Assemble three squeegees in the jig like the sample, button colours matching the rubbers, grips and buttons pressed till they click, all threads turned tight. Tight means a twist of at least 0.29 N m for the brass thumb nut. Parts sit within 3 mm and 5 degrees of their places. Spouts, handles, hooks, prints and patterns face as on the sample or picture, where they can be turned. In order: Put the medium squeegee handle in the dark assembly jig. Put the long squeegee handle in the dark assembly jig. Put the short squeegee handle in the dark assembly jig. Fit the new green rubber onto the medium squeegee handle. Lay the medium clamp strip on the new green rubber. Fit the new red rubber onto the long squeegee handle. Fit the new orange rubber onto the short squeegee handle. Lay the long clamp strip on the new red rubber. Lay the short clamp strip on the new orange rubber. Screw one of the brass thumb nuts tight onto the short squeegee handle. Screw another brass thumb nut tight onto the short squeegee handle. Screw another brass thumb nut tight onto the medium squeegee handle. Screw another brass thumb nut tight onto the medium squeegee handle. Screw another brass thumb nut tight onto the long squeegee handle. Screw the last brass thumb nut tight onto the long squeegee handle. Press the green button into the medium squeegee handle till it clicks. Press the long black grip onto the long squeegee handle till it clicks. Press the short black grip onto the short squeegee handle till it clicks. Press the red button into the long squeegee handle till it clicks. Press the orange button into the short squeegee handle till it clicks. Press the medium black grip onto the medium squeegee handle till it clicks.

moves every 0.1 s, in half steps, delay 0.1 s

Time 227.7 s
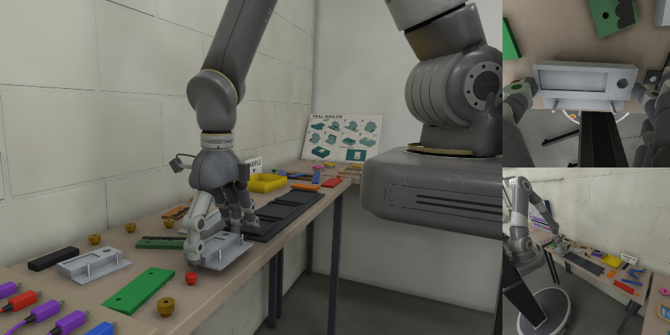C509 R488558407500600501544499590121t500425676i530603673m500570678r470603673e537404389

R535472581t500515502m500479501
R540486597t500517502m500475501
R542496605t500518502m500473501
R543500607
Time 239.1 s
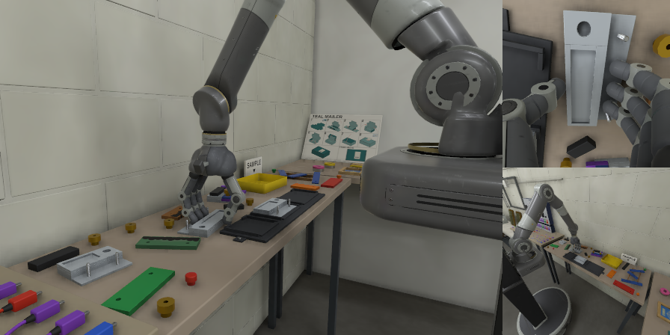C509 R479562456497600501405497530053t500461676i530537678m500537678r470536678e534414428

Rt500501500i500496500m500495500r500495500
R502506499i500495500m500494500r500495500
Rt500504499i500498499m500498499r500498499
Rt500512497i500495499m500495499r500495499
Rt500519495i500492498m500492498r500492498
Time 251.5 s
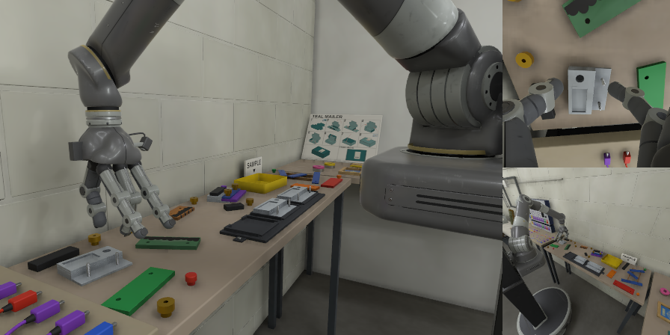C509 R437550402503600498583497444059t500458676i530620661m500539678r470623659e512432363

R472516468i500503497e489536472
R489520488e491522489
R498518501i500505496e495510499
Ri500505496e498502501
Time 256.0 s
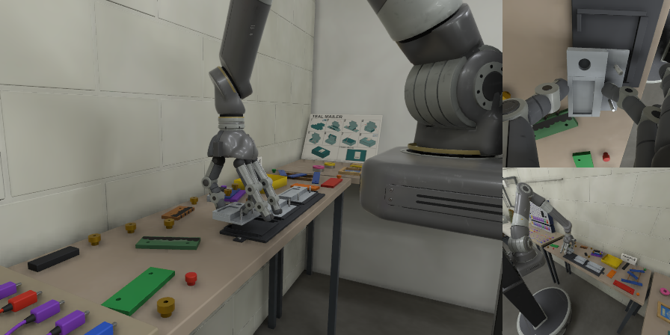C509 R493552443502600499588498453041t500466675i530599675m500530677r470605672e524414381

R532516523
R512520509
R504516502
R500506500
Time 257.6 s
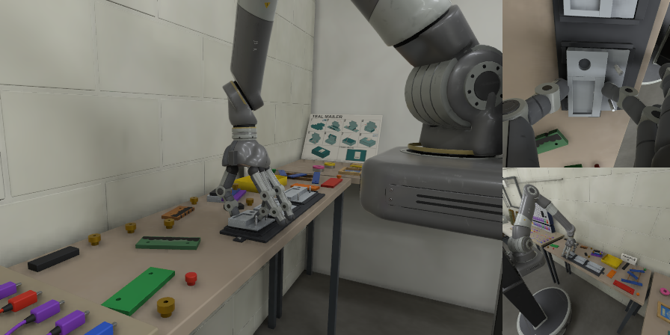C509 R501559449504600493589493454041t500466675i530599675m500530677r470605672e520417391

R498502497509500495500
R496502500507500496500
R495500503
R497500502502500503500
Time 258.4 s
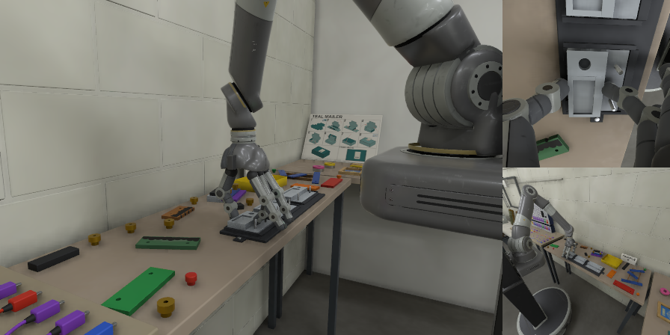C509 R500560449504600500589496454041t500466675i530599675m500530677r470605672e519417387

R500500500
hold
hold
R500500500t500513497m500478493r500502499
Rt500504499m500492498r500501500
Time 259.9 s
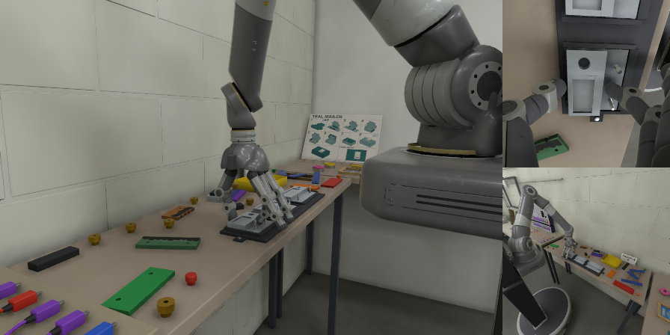C509 R500560449504600500589496454051t500461676i530600674m500535677r470607671e519417387

R500464500i500517488m500501501r500513490
R500468500i500518487r500513490
R500480500i500514490r500511491
R498490501t500499500i500509493
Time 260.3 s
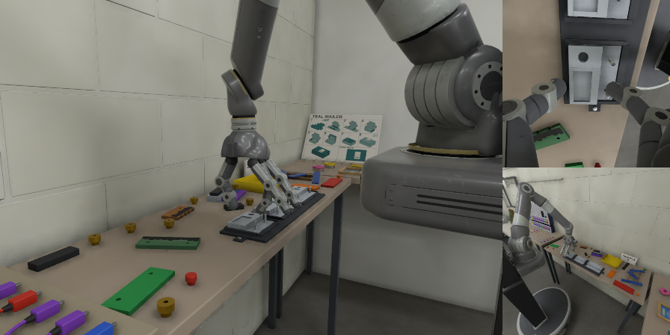C509 R501552449504600500589496454052t500461676i530617663m500537678r470619662e524414385

Rr500504496
R500500500i500502498
hold
Ri500501499m500501500r500501499
Rt500492503m500508502
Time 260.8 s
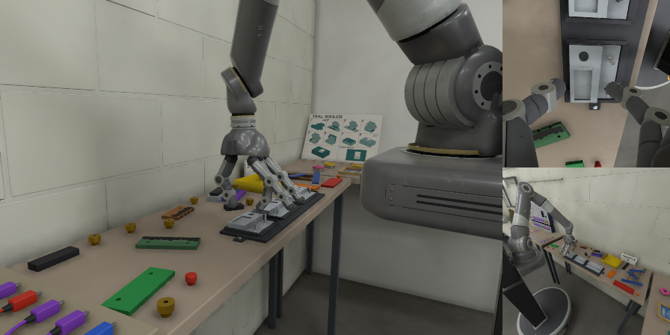C509 R500552449504600500589496454053t500461676i530624657m500537678r470624657e524413384

Rt500475505m500525504
Rt500458503m500540502
Rt500456498m500539499
Rm500530496
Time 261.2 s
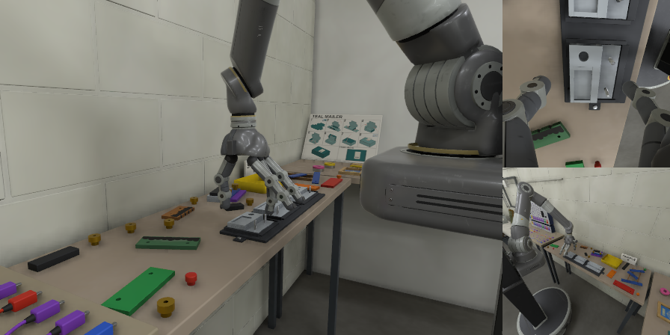C509 R500552449504600500589496454113t500432681i530624657m500568682r470624657e524413384

hold
Rt500491497
Rt500495498m500502499
Rt500502499m500497499
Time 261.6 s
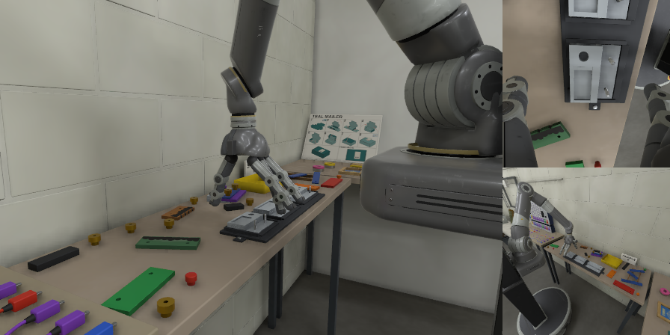C509 R500552449504600500589496454152t500408677i530624657m500590679r470624657e524413384

R500494500t500512500m500489500
R498488497m500489500
R490490483498498501500t500510499m500489499
R482494464500496500500t500508499m500490499
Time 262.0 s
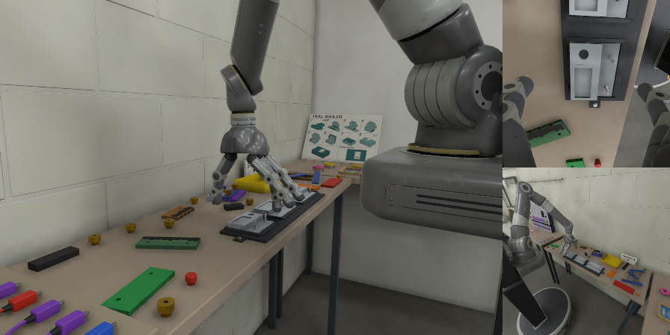C509 R500550448504600500589496454137t500419677i530624657m500579679r470624657e525412384

R470500439500496500500t500507499m500489499
R458502418501494502500t500506500m500488500
R451506406501492502500t500506499m500487500
R448506401498492501500t500507500m500487501
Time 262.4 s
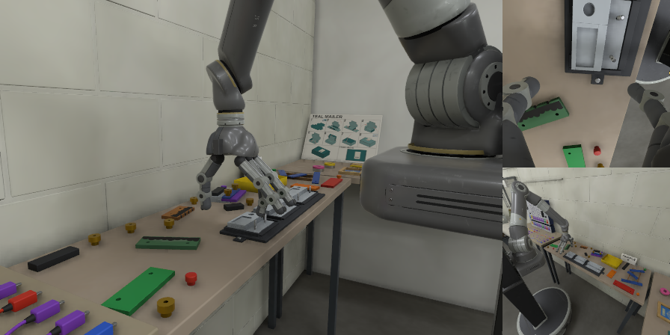C509 R492550434503600500591497458114t500427676i530624657m500565678r470624657e528412376

R446506397498492501500t500508500m500487500
R446506397498492501500t500509500m500488500
R447508396498492501500t500509500m500488494
R447508399498492501500t500510500m500488489e507514457
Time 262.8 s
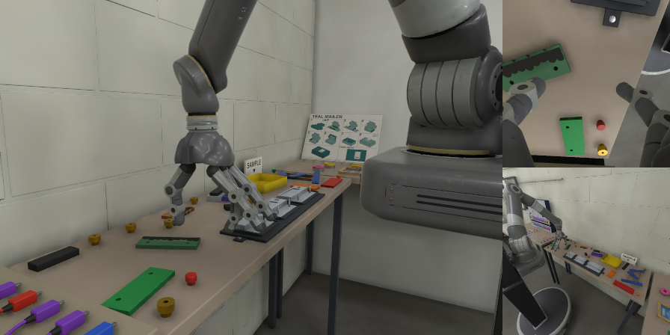C509 R480552411503600500593497463090t500435676i530624657m500549678r470624657e530414363

R446506397499492503500t500510500
R447506399499492503500t500510500m500496493
R450508404498492501500t500510499m500497493
R455512413498494501500t500511492m500498495
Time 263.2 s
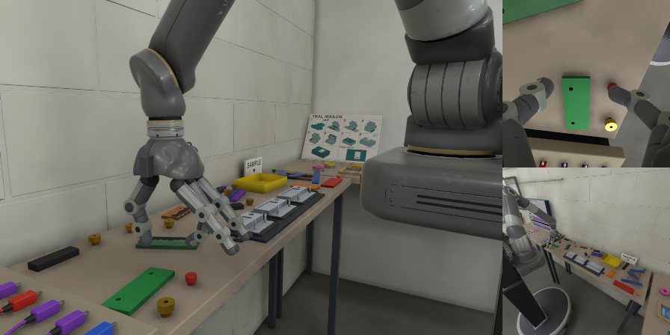C509 R468553388502600500595498469068t500446676i530624657m500538666r470624657e531419352

R465514435499496503500t500512487m500499497
R478518457499496503500t500511488
R490520478t500509498i500498502m500492497r500498502
R497520495t500497504i500501500m500499500r500501500
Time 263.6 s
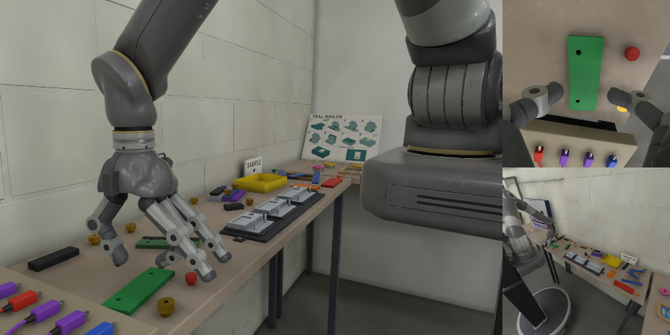C509 R461556376502600500596498472053t500460665i530624657m500536662r470624657e530424345

Rt500499499m500501501
R501504502t500499495
R501500502
Rm500501500
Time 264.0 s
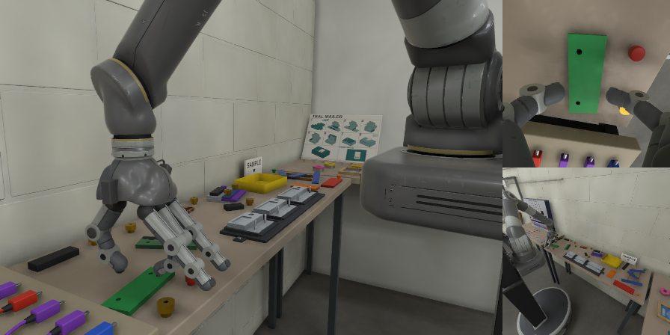C509 R461559375501600500596499472050t500462664i530624657m500535662r470625657e529426345

Rt500500498
hold
R500506500
R500514500
R500526500
R498538501
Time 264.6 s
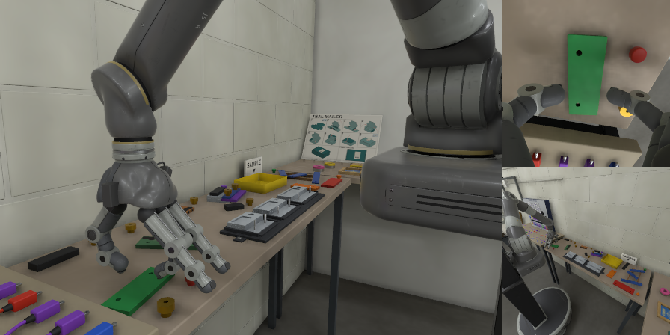C509 R461561375501600500596499472050t500462660i530624658m500535662r470625657e528427345

R498538501
R500526500
R500512500
hold
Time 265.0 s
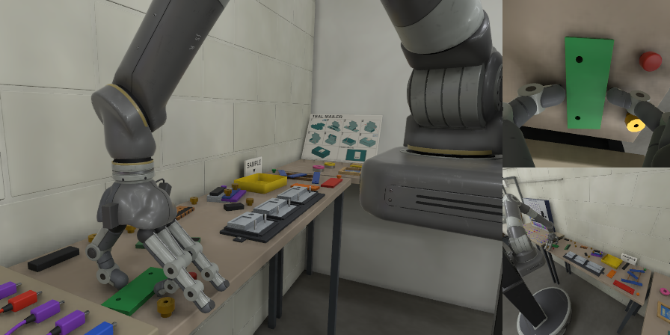C509 R461567375501600500596499472050t500463659i530624658m500536662r470625657e524431344

hold
Rt500503499m500496498
Rt500504499m500495499
Rt500504499m500495499
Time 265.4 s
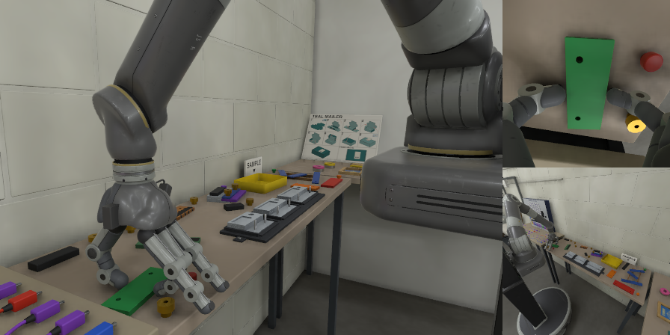C509 R461568375501600500596499472047t500464658i530624658m500534661r470625657e524431344

R503504501t500499501m500499499
Rt500500501i500499501m500496499r500498502
Rt500502500i500494505m500494498r500493506
Ri500490508r500492507
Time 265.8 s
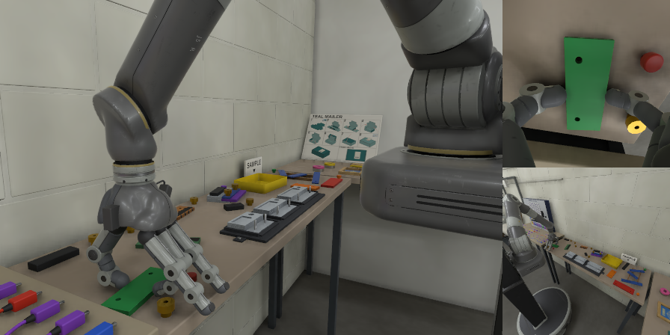C509 R461568375501600500596499472045t500464658i530623658m500533660r470624658e524431344

Rr500492506
Ri500492506r500492506
R500498500t500503499i500492506r500492506
R500494500r500492505
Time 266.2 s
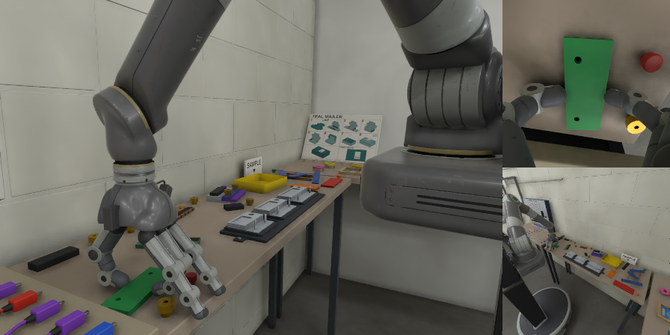C509 R461568375501600500596499472044t500464658i530617664m500531659r470614666e524431344

R500486500i500492506r500492505
R500480500i500492505
R501474502t500505499i500494504m500495500r500493504
R501470502t500504499i500498501m500496500
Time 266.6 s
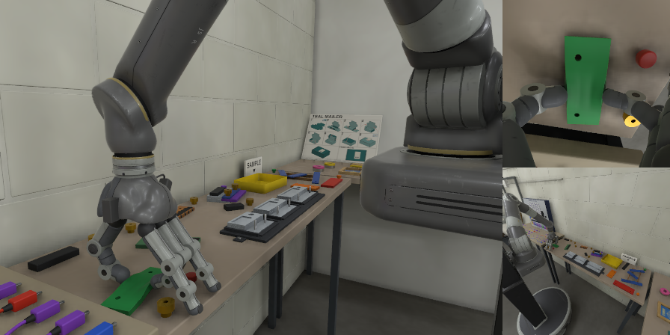C509 R461565375501600500596499472040t500466657i530608670m500529659r470606671e526429344

R500468500i500498501m500496500r500497501
R501466502t500504499m500495499r500498501
R509456516i500498501r500498501
R523448535499502498500t500502500m500497499r500499500
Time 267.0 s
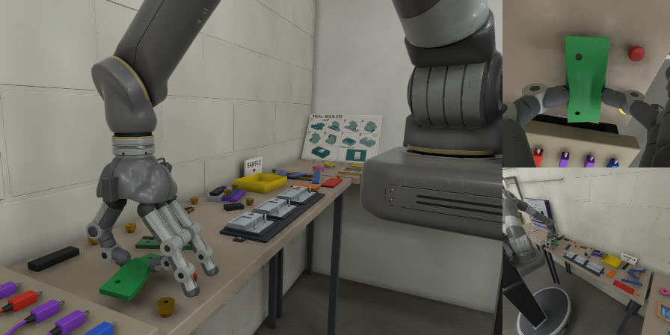C509 R461558375501600500596499472038t500467657i530605672m500528660r470601673e529425345

R541456564499504498500i500501499m500498500r500504498
R557474587500506500500t500501500i500503497m500499500r500508495
R567488600500506500500i500507496r500510494
R570496605500506500500i500508495m500499500r500510494
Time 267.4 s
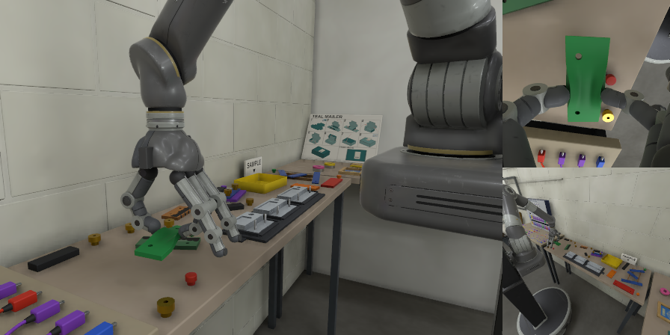C509 R470549388501600499595499470037t500468658i530605671m500528660r470604672e534416352

R571500607502506499500t500500499i500508495r500509494
R570500605502506499500i500506495r500507495
R570500605501506497500i500506495m500499499r500505496
R568500606501506497500t500501500i500505496r500504497
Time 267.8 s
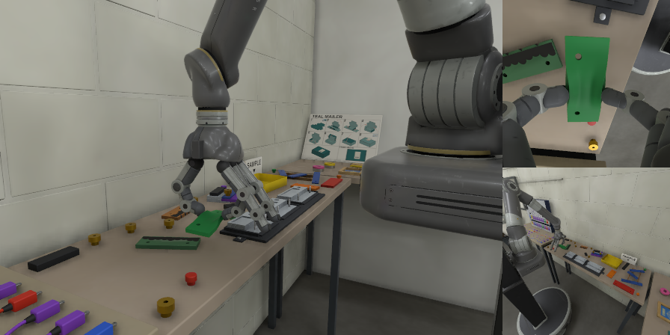C509 R487549415501600499594499465038t500467657i530615665m500529661r470616664e536410364

R568500606502506499500t500501500i500504497r500504497
R570500605500506500500
R570500605500506500500i500502499r500502498
R568500606502506499500
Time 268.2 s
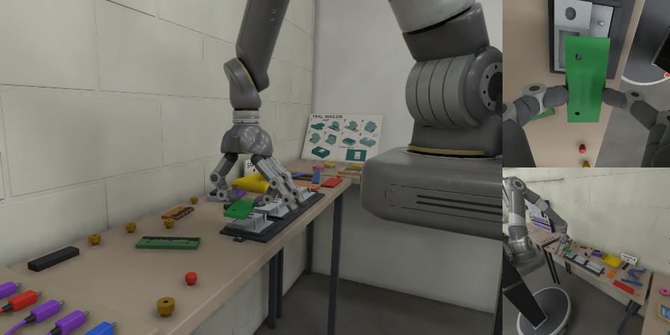C509 R503549438501600498592499461039t500467658i530620661m500529661r470620661e534407379

R570500605502506499500i500501499r500501499
R570500605502506499500t500501500i500501499
R568502602502506499500r500501499
R561504594502506499500
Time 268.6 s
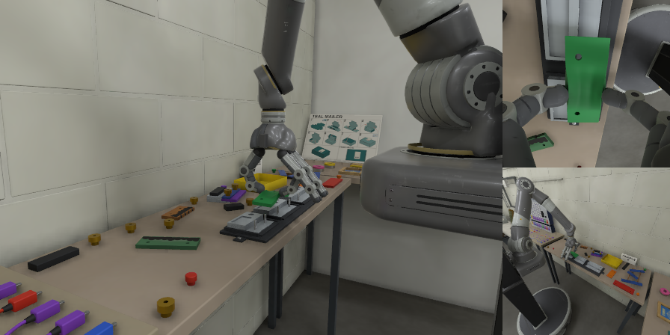C509 R518549462501600499590499457039t500467658i530621660m500529661r470621660e532407394

R549510573e492512562
R534514552502502499500
R518518527
R504520507
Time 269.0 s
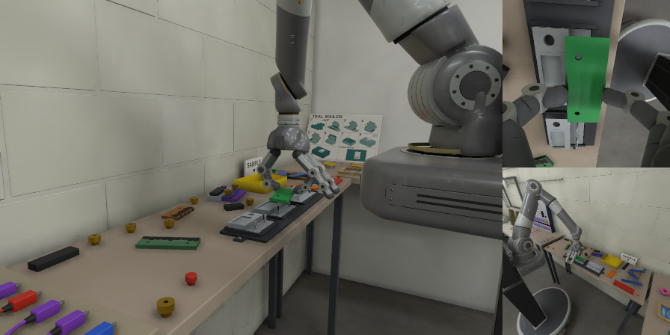C509 R528552476501600499589498455039t500467658i530622659m500529661r470621659e530410408

R500514500
R500504500
hold
hold
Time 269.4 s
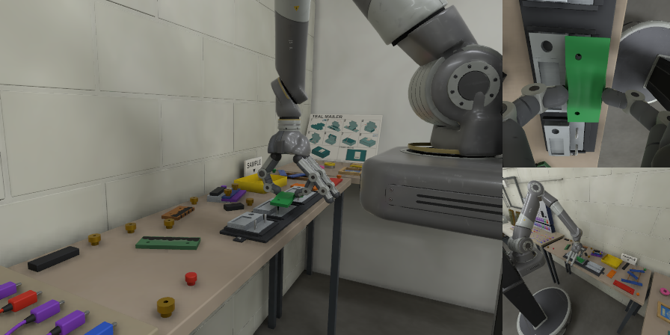C509 R528554477501600499589498455039t500467658i530622659m500529661r470621659e528412410

R499502498500502500500
R498506497
R498508497
R500508500
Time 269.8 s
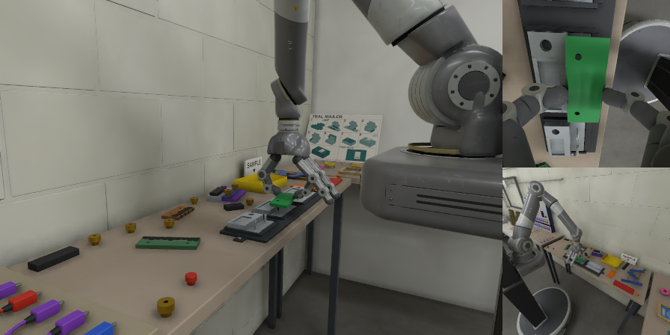C509 R528555476502600499589498454039t500467658i530622659m500529661r470621659e527412410

R500510500
R500510500
R502510499
R503510501
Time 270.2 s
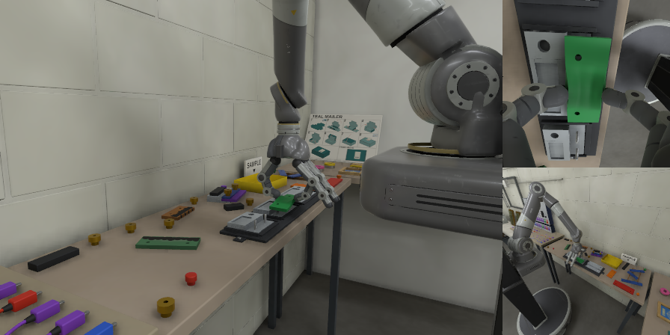C509 R528557476502600499589498454039t500466658i530622659m500529661r470621659e526413411

R500512500
R500512500
R500510500
R500510500
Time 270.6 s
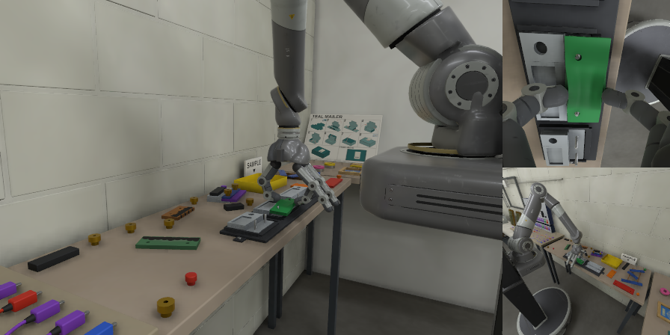C509 R528559476502600499589498454039t500466658i530622659m500529661r470621659e525415413

hold
hold
hold
Rt500501500
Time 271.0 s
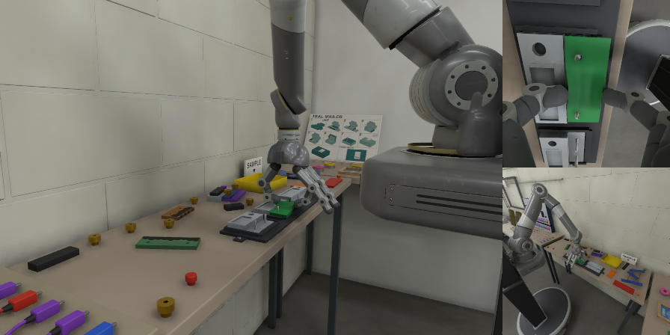C509 R528561476502600499589498454039t500466658i530622659m500529661r470621659e525415414

Rt500501500m500499500
Rt500499500m500501500
Rt500498500m500502500
Rt500496500m500504500
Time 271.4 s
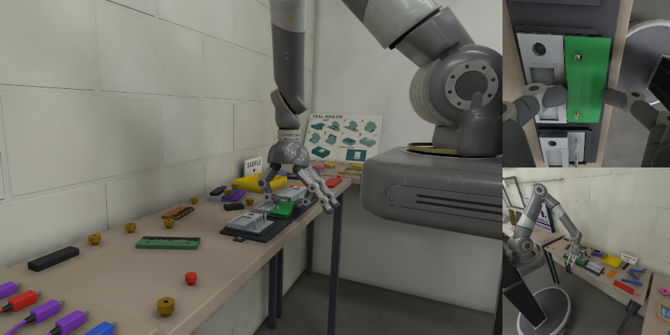C509 R528561476501600499589498454041t500466658i530622659m500530661r470621659e525415414

Rt500496501m500504500
Rt500495503i500501499m500505501r500502499
Rt500498502i500502498m500503501r500502498
Rt500500501r500502498
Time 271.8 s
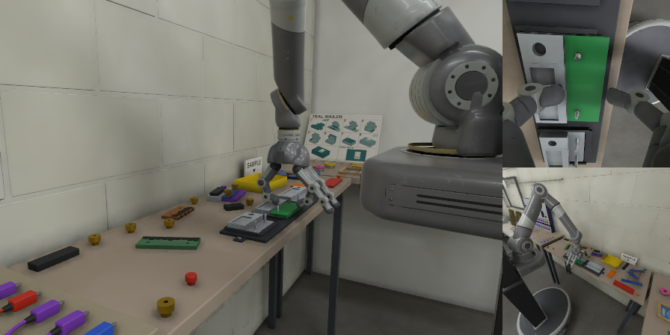C509 R528561476501600499589498454049t500462659i530622659m500534661r470622659e525415414

R500490500
R500476500t500501499i500501499
R500458500t500501499
R500446500
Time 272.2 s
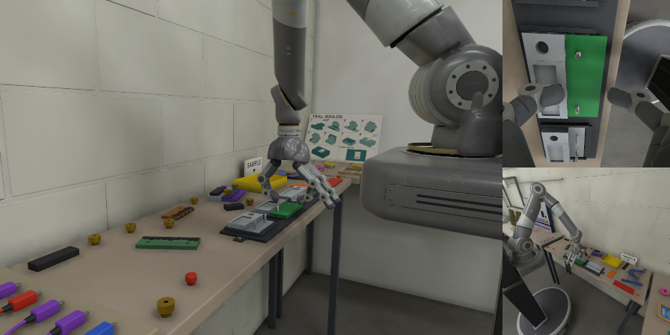C509 R528557476501600499589498454051t500462660i530624657m500536662r470624657e526414412

R500442500
R500444500
R500444500
R500444500
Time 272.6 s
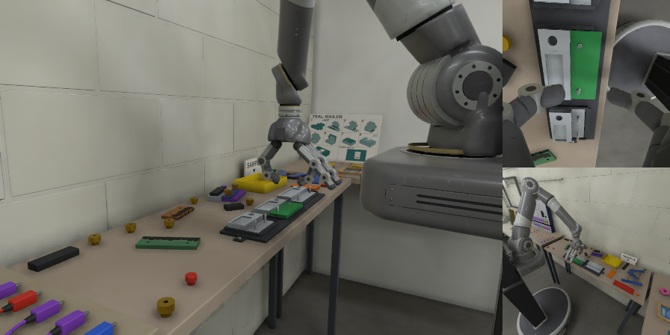C509 R528544476501600500589499454050t500463659i530624657m500536662r470624657e532408405

R500456500
R500470500
R500486500
hold
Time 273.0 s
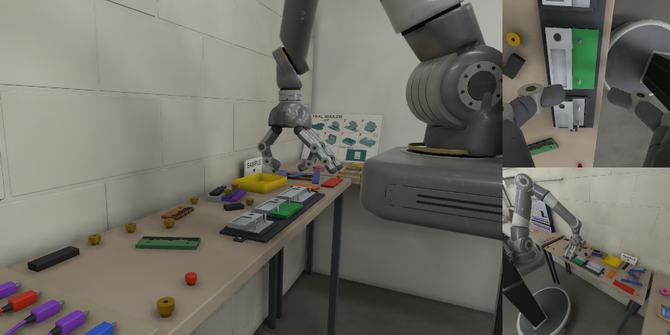C509 R528535476501600500589499454050t500463659i530624657m500536662r470624657e538404401

hold
hold
B500500498
B500500494
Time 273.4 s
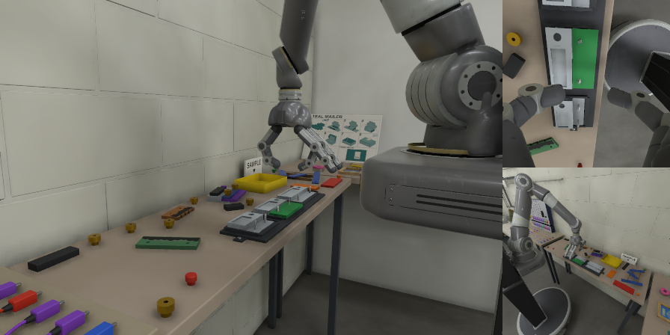C509 R528535476501600499589498454050t500463659i530624657m500536662r470624657e538404401

B500500486
B500500478
R501500502 B500500471
B500500465
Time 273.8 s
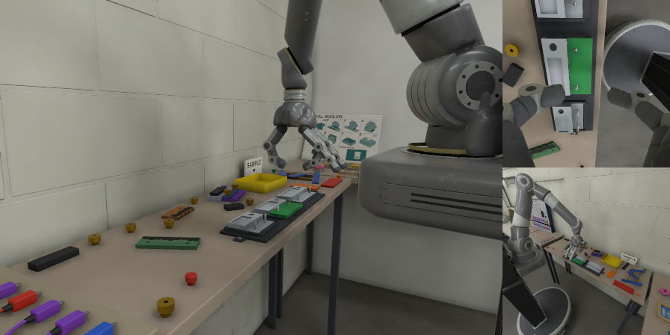C509 R533535479502600499586498450050t500463659i530624657m500536662r470624657e539404403

B500500459
R503500501 B500500453
B500500447
B500500442
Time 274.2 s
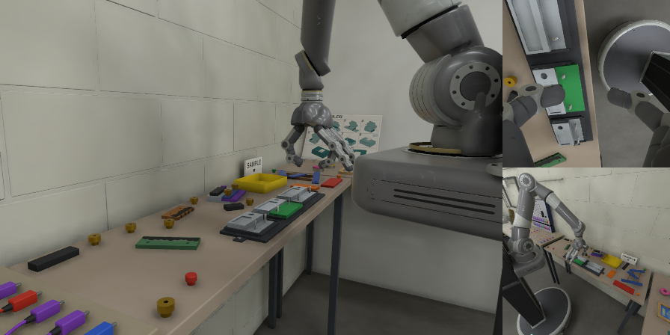C509 R546535487501600499579498439050t500463659i530624657m500536662r470624657e542404410

R500498500500502500500 B500500437
B500500432
B500500428
B500500425
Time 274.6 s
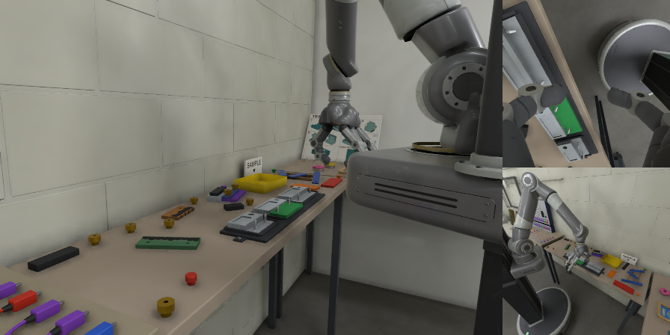C509 R568535495501600499564498424050t500463659i530624657m500536662r470624657e548404421

B500500423
B500500420
B500500419
B500500418
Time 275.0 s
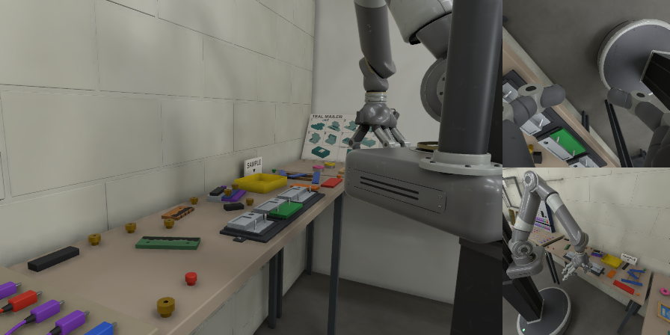C509 R592535499501600498547498412050t500463659i530624657m500536662r470624657e558404432

R502500499 B500500418
B500500418
B500500419
B500500420
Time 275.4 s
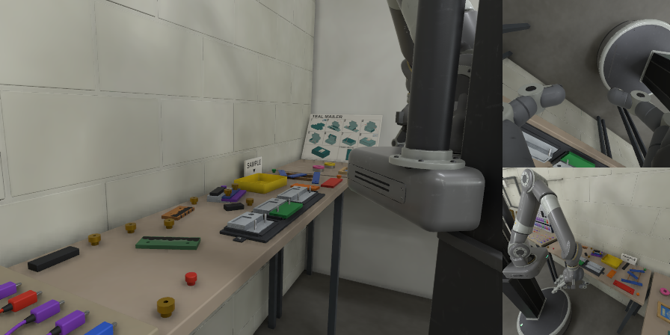C509 R625535496500600498520498402050t500463659i530624657m500536662r470624657e571404440

B500500423
B500500426
B500500429
B500500433
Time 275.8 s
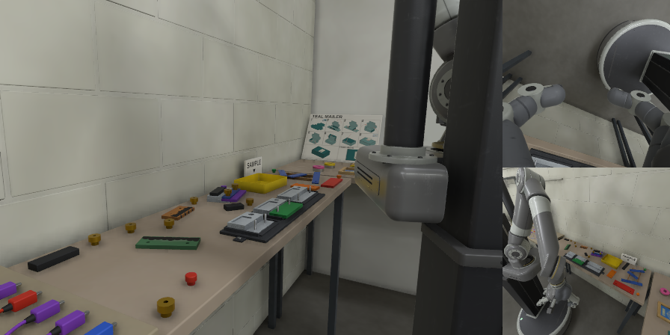C509 R647535488500600498500498400050t500463659i530624657m500536662r470624657e585404445

B500500438
B500500443
R498500501 B500500449
B500500454
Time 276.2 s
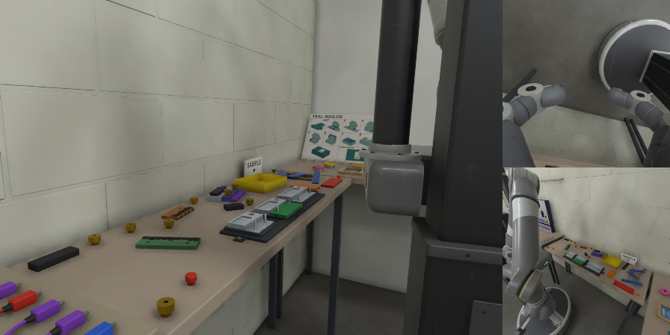C509 R666535477500600498480498402050t500463659i530624657m500536662r470624657e597404446

B500500460
B500500467
B500500474
B500500481
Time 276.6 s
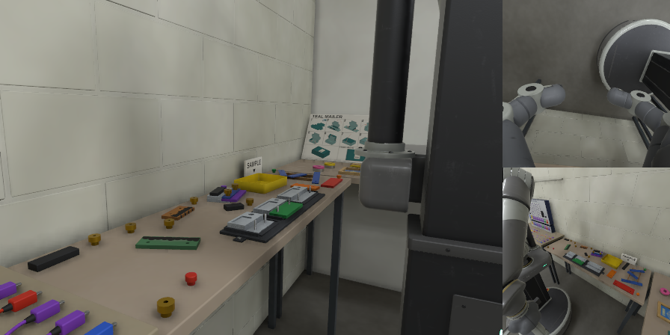C509 R678535467499600498467498406050t500463659i530624657m500536662r470624657e605404446

R499500503 B500500488
R499500503500498500500
B505500499
B515500500
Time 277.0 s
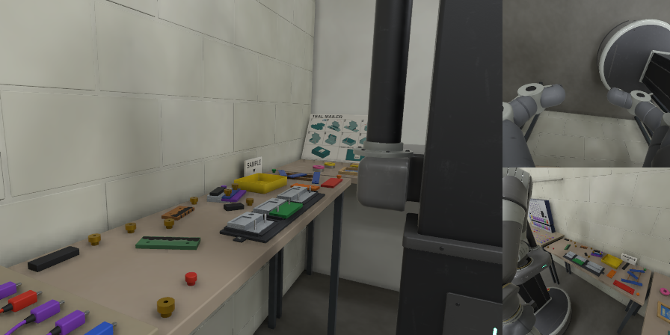C509 R681535465499600499465498406050t500463659i530624657m500536662r470624657e607404446

B526500500
B536500500
B546500500
B553500500
